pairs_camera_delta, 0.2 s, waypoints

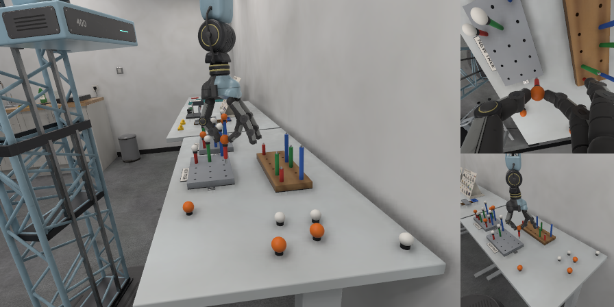R -18 -54 800, 6 96 26, 96 1 -28, 20, tips 0 -23 174, 30 98 175, 0 21 176, -30 94 176. Camera 364, -8 -94 -32

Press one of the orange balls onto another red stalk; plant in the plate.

position x=-50 y=+21 z=+8 rotation rx=+0.8 ry=+8.1 rz=+3.3 grip=-15 thumb thumb_x=+0 thumb_y=+35 thumb_z=-18 index index_x=+0 index_y=+0 index_z=+0 middle middle_x=+0 middle_y=-52 middle_z=-34 ring ring_x=+0 ring_y=+0 ring_z=+0
